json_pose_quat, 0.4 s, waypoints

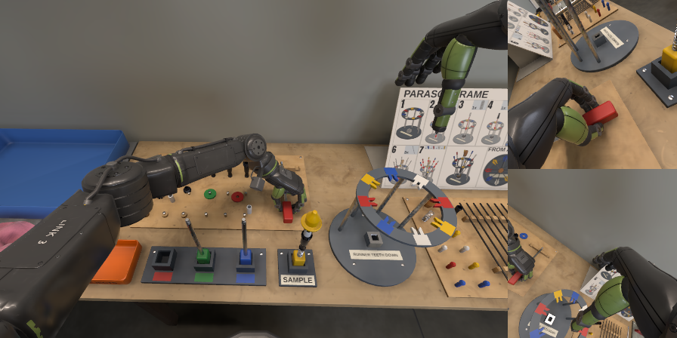R 423 -253 412, 0 0 -100, 100 0 0, 96, tips 15 -12 123, 21 106 124, 4 106 125, -13 107 122, -28 104 102. L 476 -96 22, -18 0 -98, 1 100 0, 21, tips 15 -30 124, 23 -66 125, 6 -66 125, -9 -41 57, -21 -40 53. Base. Head 0 49. Camera 102 -2 619, 66 0 -75, 0 -100 0
{"right": {"position": [0.423, -0.253, 0.412], "rotation": [0.001, -0.707, -0.707, 0.000], "gripper": 0.096, "thumb": [0.015, -0.012, 0.123], "index": [0.021, 0.106, 0.124], "middle": [0.004, 0.106, 0.125], "ring": [-0.013, 0.107, 0.122], "little": [-0.028, 0.104, 0.102]}, "left": {"position": [0.476, -0.096, 0.022], "rotation": [0.088, -0.005, -0.996, 0.000], "gripper": 0.021, "thumb": [0.015, -0.030, 0.124], "index": [0.023, -0.066, 0.125], "middle": [0.006, -0.066, 0.125], "ring": [-0.009, -0.041, 0.057], "little": [-0.021, -0.040, 0.053]}, "base": [0.000, 0.000, 0.000], "head": [-0.001, 0.850]}

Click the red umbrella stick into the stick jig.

{"left": {"position": [0.477, -0.094, 0.044], "rotation": [0.084, 0.000, -0.996, 0.000], "gripper": 0.006, "thumb": [0.016, -0.050, 0.117], "index": [0.022, -0.055, 0.122], "middle": [0.005, -0.056, 0.120], "ring": [-0.010, -0.042, 0.056], "little": [-0.022, -0.042, 0.051]}}
